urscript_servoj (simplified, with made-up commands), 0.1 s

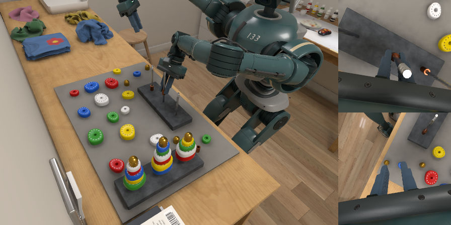R joints 123 50 -113 78 -48 107 -112, 445 -295 255, -32 25 -91, 62 79 -1, 24. L joints 106 1 -106 101 -96 86 127, 414 -34 98, 36 18 -92, 46 -89 1, 14. Torso joints 317. Base. Camera 716 672 700, -31 -65 -69, -93 37 6
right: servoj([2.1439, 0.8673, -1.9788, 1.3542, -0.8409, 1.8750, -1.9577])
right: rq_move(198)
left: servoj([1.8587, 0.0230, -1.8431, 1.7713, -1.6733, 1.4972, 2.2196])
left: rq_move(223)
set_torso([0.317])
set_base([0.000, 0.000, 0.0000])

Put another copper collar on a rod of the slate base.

left: servoj([1.8031, 0.0051, -1.8937, 1.7661, -1.7342, 1.4590, 2.2534])
left: rq_move(255)
set_base([0.000, 0.000, -0.0001])
